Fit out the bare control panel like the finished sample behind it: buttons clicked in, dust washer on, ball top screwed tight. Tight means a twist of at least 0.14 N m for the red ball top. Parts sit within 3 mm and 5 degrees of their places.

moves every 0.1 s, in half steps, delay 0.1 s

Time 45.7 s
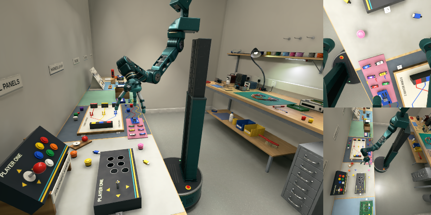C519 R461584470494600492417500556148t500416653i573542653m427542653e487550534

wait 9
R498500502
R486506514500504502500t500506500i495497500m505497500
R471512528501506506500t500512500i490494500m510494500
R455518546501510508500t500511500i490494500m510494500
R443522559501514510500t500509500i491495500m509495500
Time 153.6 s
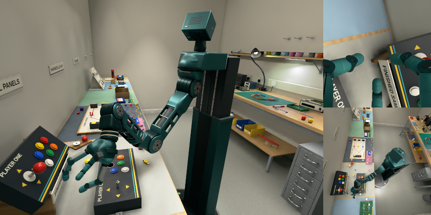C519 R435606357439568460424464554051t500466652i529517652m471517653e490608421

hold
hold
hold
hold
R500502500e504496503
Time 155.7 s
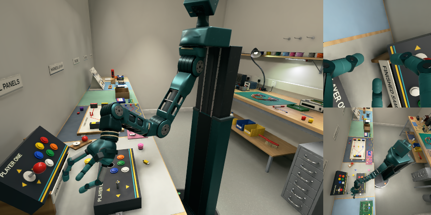C519 R435606356439568460424464554051t500466652i529517652m471517653e499591429

Re511470511
Re509472509
Re507476505
Re505482505
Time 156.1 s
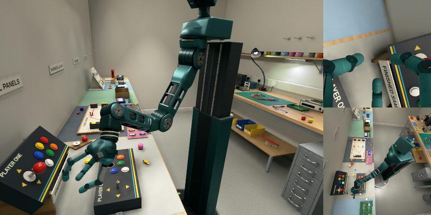C519 R435606356439568460424464554051t500466652i529517652m471517653e502584431

R500498500e504486503
Re502488502
hold
R500498500
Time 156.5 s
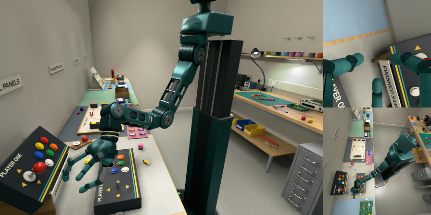C519 R435606356439568460424464554051t500466652i529517652m471517653e503581432

hold
hold
R494502517500504500500
R488506538500508500500
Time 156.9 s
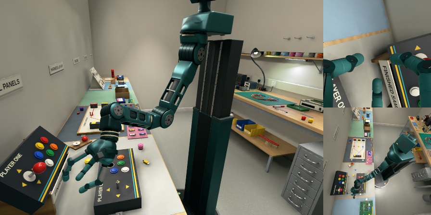C519 R435606357439568460424464554051t500466652i529517652m471517653e503581432

R485512558500510498500
R479514573502514498500
R476518581502516498500
R474520588502518498500
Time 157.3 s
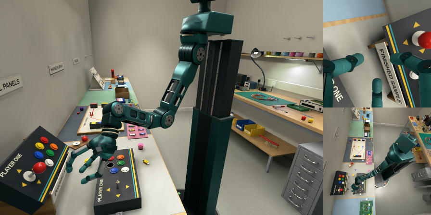C519 R431609370436569466429464561051t500466652i529517652m471517653e504584438

R473520590502518498500
R473520590502518498500
R472522588502518496500
R472524588502520496500
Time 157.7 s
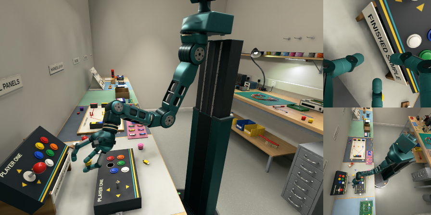C519 R425614390434571475437465569051t500466652i529517652m471517653e506587447

R474526588502520498500
R474526588502518498500
R475528580502516498500
R478528569502516498500
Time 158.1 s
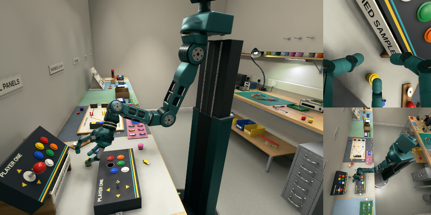C519 R419620410433573485446466577051t500466652i529517652m471517653e508589453

R486526550502512500500
R492522531500508500500
R496514515
hold
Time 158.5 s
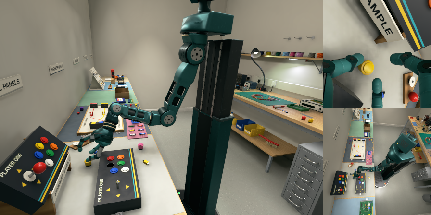C519 R416625420433573491452467581051t500466652i529517652m471517653e509590457

hold
hold
R490514503502500500500
R483530508
R485538508
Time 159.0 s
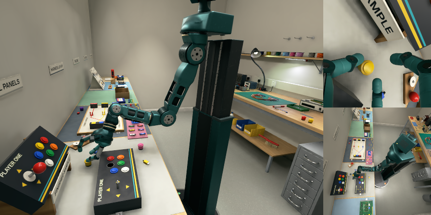C519 R415626420433573491452466581051t500466652i529517652m471517653e508590457

R491536505500502500500
R496524502
hold
hold
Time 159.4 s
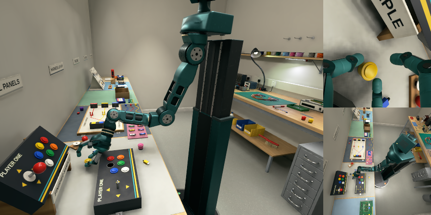C519 R413634422433573492453466581051t500466652i529517652m471517653e507589457

hold
hold
Rt500506500i496498500m504497500
Rt500510500i492495500
Rt500505500i496498500m504497500
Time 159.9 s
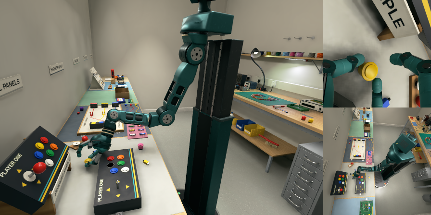C519 R413634422433573492453466581046t500469652i528516652m472516653e507590457

Rt500505500i496498500m504497500
Ri497498500m505497500
Rt500503499i497498499m504498499
Rt500507497i492496497m508495496
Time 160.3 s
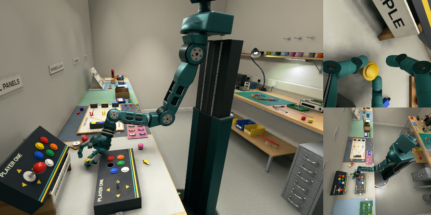C519 R413634422433573492453466581036t500474653i522513652m476514653e507590457

Rt500511495i489493494m513492493
Ri490494495
Rt500511496i493496497m513492494
hold
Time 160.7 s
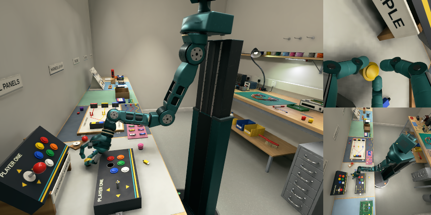C519 R413634422433573492453466581026t500475652i512507647m477513652e507590457

hold
hold
R502482500
R506462497500502500500
R517448490500508500500
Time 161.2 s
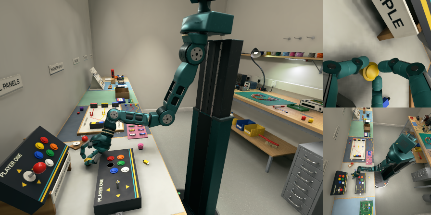C519 R413632422433573492453466581024t500475652i509505646m477513652e507590457

R534440484500514500500
R553442475500518500500
R568452466500520500500
R578466462500520500500
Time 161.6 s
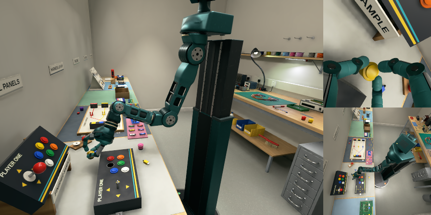C519 R420620418432573498461466585024t500475652i509505646m477513652e512591456

R580478460500520500500
R576490463500520500500
R567500468498518500500
R550512478498512500500
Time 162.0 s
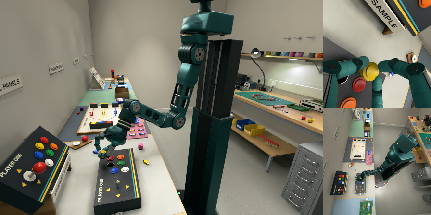C519 R437615410432573509474466590024t500475652i509505646m477513652e522593455

R531518486500508500500
R513512492
hold
hold
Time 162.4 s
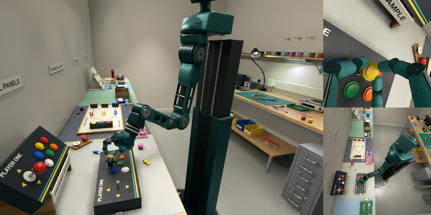C519 R445617407433573513481466592024t500475652i509505646m477513652e526594455

hold
hold
R500510500
R500522500
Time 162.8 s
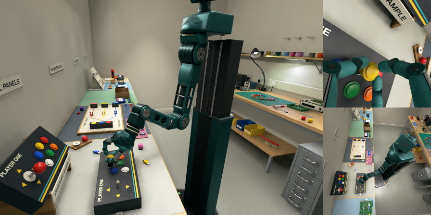C519 R445617407433573513480466592024t500475652i509505646m477513652e526594456

R500526500
R500524500
R500514500
R500504500
